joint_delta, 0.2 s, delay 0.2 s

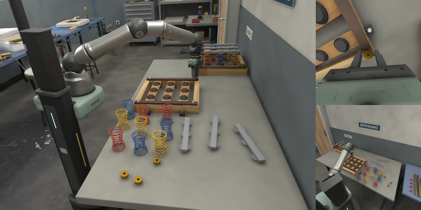R joints 66 62 32 58 -31 67 -121, 468 -533 76, 0 -1 -100, 100 -10 0, 39. Torso joints 490. Base. Camera -841 -911 628, 79 39 -48, 41 -91 -6

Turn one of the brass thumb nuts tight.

R536523588500419524106500 B500500500
